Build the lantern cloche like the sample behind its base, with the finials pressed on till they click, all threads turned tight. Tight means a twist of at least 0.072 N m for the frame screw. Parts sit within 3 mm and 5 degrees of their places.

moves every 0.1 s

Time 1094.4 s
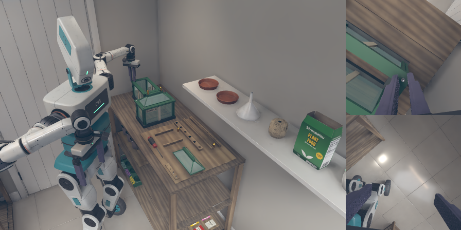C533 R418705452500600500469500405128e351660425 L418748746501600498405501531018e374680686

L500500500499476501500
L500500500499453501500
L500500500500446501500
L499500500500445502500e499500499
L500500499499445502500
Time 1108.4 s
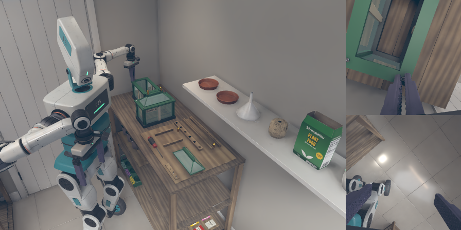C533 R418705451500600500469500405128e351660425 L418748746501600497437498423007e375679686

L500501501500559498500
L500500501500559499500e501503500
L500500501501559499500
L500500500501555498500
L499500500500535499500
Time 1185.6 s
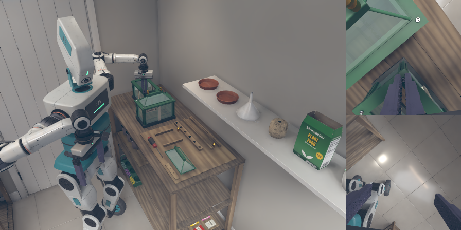C533 R418705452500600500469500405128e351660425 L447748696499600499401499513008e373677685

L500500500499554500500e502505501
L500500500499553500500
L500500500499552499500
L500500500499548499510e500503500
L500500500500531500500
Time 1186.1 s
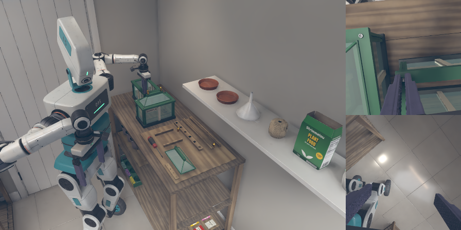C533 R418705452500600500469500405128e351660425 L447748696499600498452501588008e373679686

L500500500500513500500
L500500500500504500500
L500500500
hold
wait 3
L500500500500475501500
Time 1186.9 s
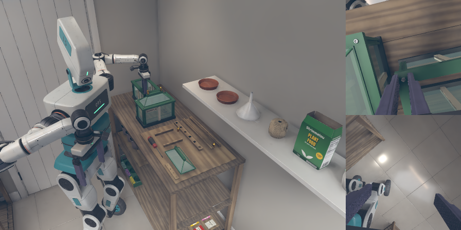C533 R418705452500600500469500405128e351660425 L447748696499600499457501590018e373679686

L500500500501450501500e499500500
L500500500501442500500
L500500500501442500500
L500500500501441501500e500497500
L500500500501441501500
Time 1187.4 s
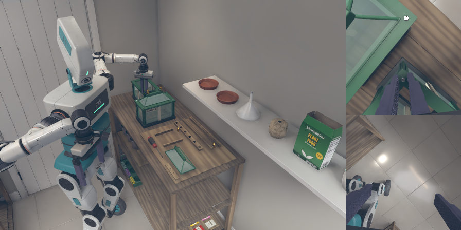C533 R418705452500600500469500405128e351660425 L447748696499600499401499510018e373677686

L500500501501441501500e500498500
L500500500501441500500
L500500500501442500500e498497499
L499499500501442500500
L500499500501441500500e501499500
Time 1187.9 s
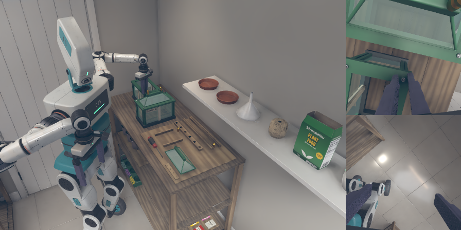C533 R418705452500600500469500405128e351660425 L446748696499600499447499415018e373675685

L500500500500441501500
L500501500500441501500
L500500500501441501500e501496500
L500499499502442500500
L500500499501442500500e499497499
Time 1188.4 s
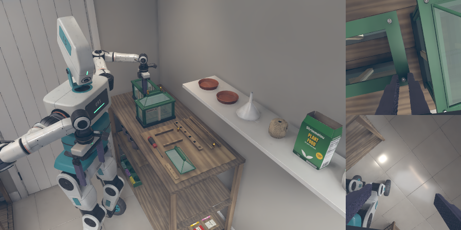C533 R418705452500600500469500405128e351660425 L446748696499600499552500415018e373673685

L500500500501441501500
L500500501501441501500e502497500
L500500500501441501500
L500500500501441501500e501496500
L500500500501443501500
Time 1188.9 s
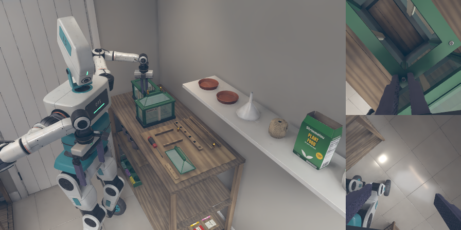C533 R418705452500600500469500405128e351660425 L446747696498600499600502510018e374671685

L501500500501448500482
L500500500501466500500e499498499
L500500500500486500500
hold
hold
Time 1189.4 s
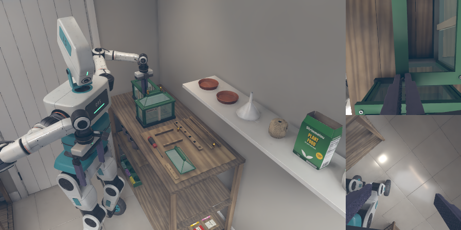C533 R418705452500600500469500405128e351660425 L447748696499600498581502558008e374670685

hold
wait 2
L500500500500524500500
L500500500499549499500e498503500
L500500500499558499500e499508501
L500500500499559499500
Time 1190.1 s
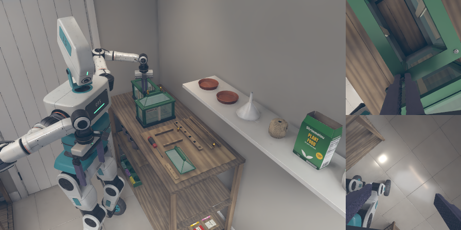C533 R418705452500600500469500405128e351660425 L447748696498600498600502504008e374671685

L500500500499559499500
L500500500499558499500e497505500
L500500500499558499500
L500500500499559499500e498505500
L500500500499559499500e498506500
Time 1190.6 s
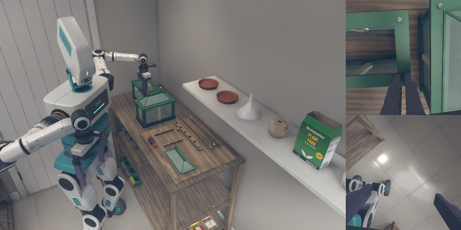C533 R418705452500600500469500405128e351660425 L446748696499600499548500412008e374673685

L500500500499559499500
L500500500499559500500e500506501
L500500500499558500500
L500500500499558499500e499504500
L500500500499559499500
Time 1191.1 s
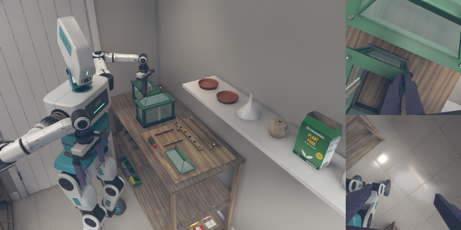C533 R418705452500600500469500405128e351660425 L447748696499600499443499418008e373676685

L500500500499559500500e502505501
L500500500499559500500
L500500500499559500500e502505501
L500500500499558500500
L500500500499558500500
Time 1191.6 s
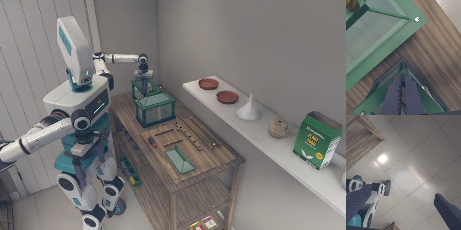C533 R418705452500600500469500405128e351660425 L447748696499600499401499515008e373678686

L500500500499559500500e500502500
L500500500499558500500
L500500500499552500510e501505501
L500500500499533500500
L500500500500514500500
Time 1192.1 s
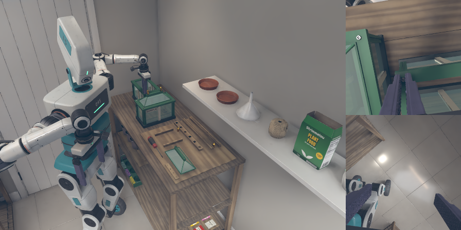C533 R418705452500600500469500405128e351659425 L447748696498600498454501589018e373679686

hold
hold
hold
hold
hold
L500499500500476500500
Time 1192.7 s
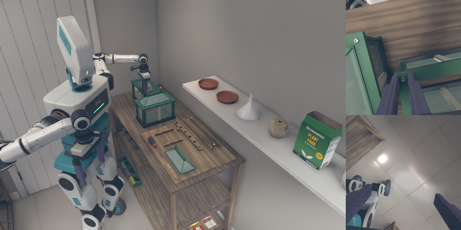C533 R418705452500600500469500405128e351660425 L447748696498600499453500588018e373679686

L500500500501451500500e498497499
L500500500501442501500
L500500500500442501500e500499500
L500500501501442500500
L499500500501441500500e498499499
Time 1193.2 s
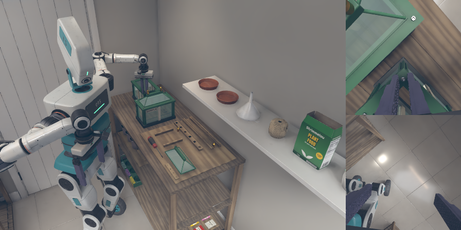C533 R418705452500600500469500405128e351660425 L447748696499600499400499499018e373677686

L499500499501441501500
L500500500501442501500e500497500
L500500500501442501500
L500500500501441500500e501499500
L500500500501441500500
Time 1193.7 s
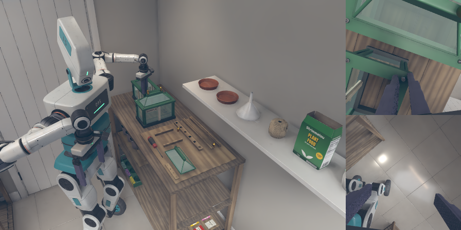C533 R418705452500600500469500405128e351660425 L446748696498600499456498410018e373676685

L500500500501442500500e498497499
L500500500501442501500
L500499500501442501500e501496500
L500500500501442500500
L500500500501441500500e498496499
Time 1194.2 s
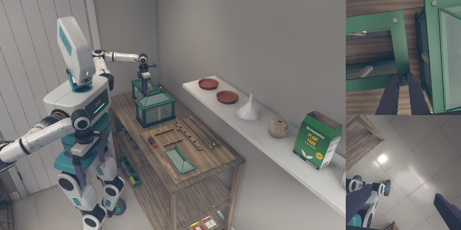C533 R418705452500600500469500405128e351660425 L446748696499600499560500420018e373673685

L500500500501441501500
L500500500501442501500e501497500
L500500499501442501500
L500500499501442500500e499496499
L500500500501443500500
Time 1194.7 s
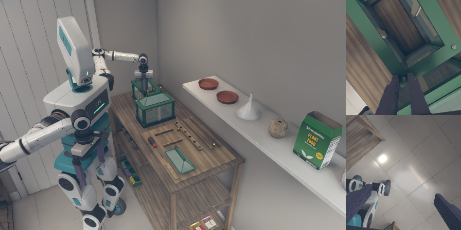C533 R418705452500600500469500405128e351660425 L446748695499600499598501518018e374671685

L500500500500448501482e502496500
L500500500500466501500
L500500500500486500500
hold
hold
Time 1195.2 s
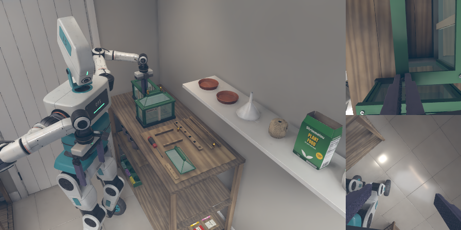C533 R418705452500600500469500405128e351660425 L446748696499600498583502556008e374669685

hold
hold
L500500500500524500500
L500500500500549499500e501507501
L500500500499558499500
L500500500499558499500
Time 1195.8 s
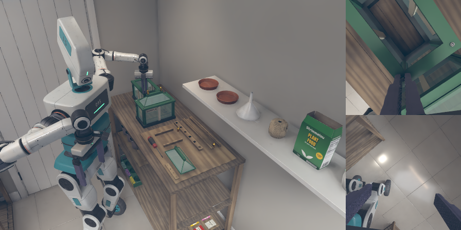C533 R418705452500600500469500405128e351660425 L446748696498600498600501491008e374671685

L500500500499558499500e500507501
L500500500499558499500
L500500500499559499500e498504500
L500500501499559499500
L500500501499558499500e501507501
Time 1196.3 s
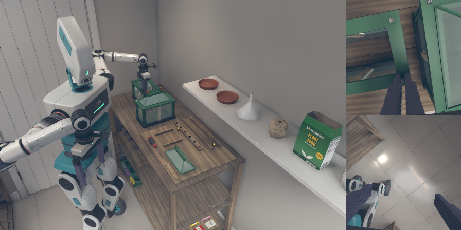C533 R418705452500600500469500405128e351660425 L446748696498600499536499407008e373673685

L500500500499558499500
L500500500499558499500e499505500
L500500500499559500500
L500500500499559500500e502505501
L500500500499558499500
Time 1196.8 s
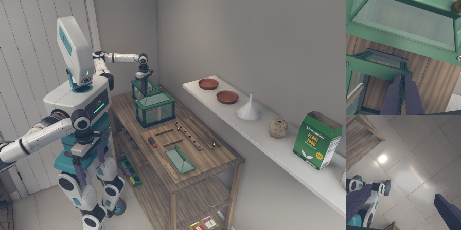C533 R418705452500600500469500405128e351660425 L446748696499600499433498426008e373676685

L500500500499558499500e499504500
L500500500499558500500
L501500500499559500500e502504501
L500500500499559500500
L500500500499558500500e502504501
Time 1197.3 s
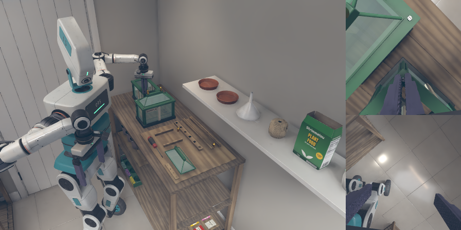C533 R418705452500600500469500405128e351660425 L447748696499600499404499527008e373678686

L500500500499558500500
L500500500499557499500e500502500
L500500500499552499510
L500500500499533500500
L500500500500514500500
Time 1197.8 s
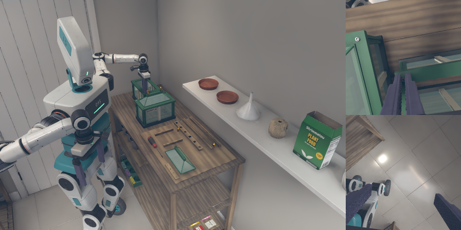C533 R418705452500600500469500405128e351660425 L447748696498600498455501589008e373678686

hold
hold
hold
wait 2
L500500500500476501500e499501500
L500500500501452501500e499500500
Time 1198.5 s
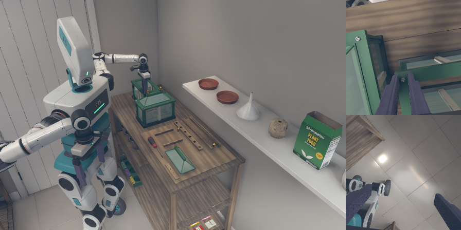C533 R418705452500600500469500405128e351660425 L447748696499600498444500583018e373678686

L500500500501443501500
L500500500501442500500e501499500
L500500500501442500500
L500500500501442501500e500498500
L500500500500442501500
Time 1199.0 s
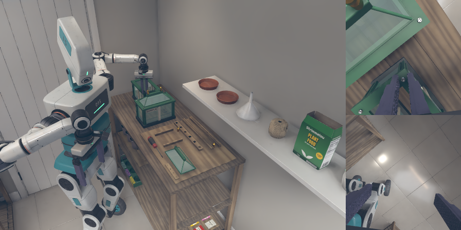C533 R418705452500600500469500405128e351660425 L447748696498600499401498489018e373677686

L500500500501442500500e498498499
L499499500501442500500
L500499500501442501500e500497500
L500500500501442501500
L500501500501442500500e501498500
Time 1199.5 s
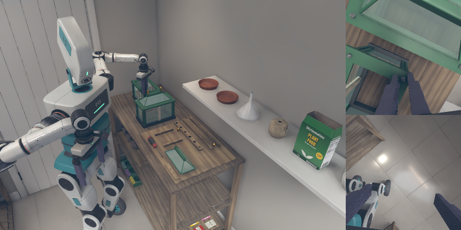C533 R418705452500600500469500405128e351660425 L447748696498600499464498407018e374675685

L500500500501442500500
L500499500501442500500e501498500
L500500500501442501500
L500500499501443501500
L500500500501443500500e500496499
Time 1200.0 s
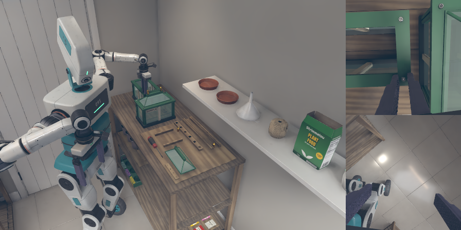C533 R418705452500600500469500405128e351660425 L446748696498600499567500425018e374673685

L500500500501442500500
L500500500501442501500e501498500
L500500500501442501500
L500500500501443500500
L500500500501448500482e500495499
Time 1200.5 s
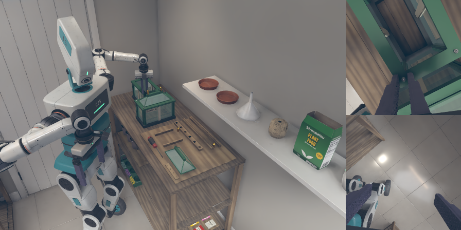C533 R418705452500600500469500405128e351660425 L447748696499600499597502525018e374670685

L500500500500467501500
L500500500500487500500
L500500500500497500500
hold
hold
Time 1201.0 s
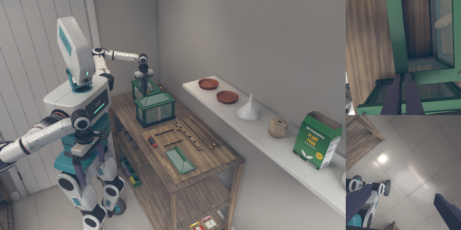C533 R418705452500600500469500405128e351660425 L446748696498600499585502553007e374670685

hold
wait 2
L500500500500524500500
L500500500499549499500e500506501
L500500500499557499500
L500500500499557499500e500508501
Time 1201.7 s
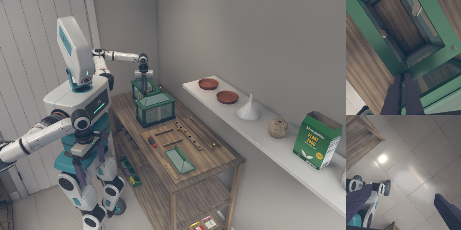C533 R418705452500600500469500405128e351660425 L447748696499600499600501498007e374671685

L500500500499558499500
L500500500499558499500
L499500500499558499500e498504500
L500500500499558500500
L500500501499558500500e500506501
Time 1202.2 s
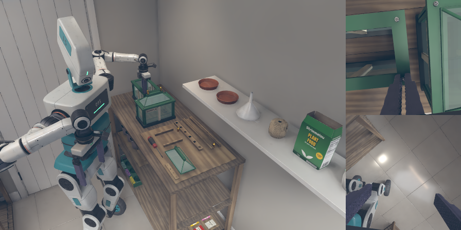C533 R418705452500600500469500405128e351660425 L446748696498600499544499410007e373673685

L500500501499558499500
L500500500499558499500e499504500
L500500500499558499500
L500500500499558499500e499504500
L500500500499558499500
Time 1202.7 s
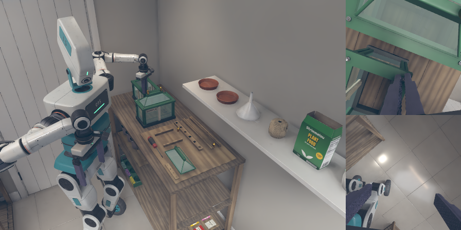C533 R418705452500600500469500405128e351660425 L446748696499600499440498420007e373676685

L500500500499558500500e501505501
L500500500499558500500
L501500500499558499500e502505501
L500500500499558499500
L500500500499558499500e500503500
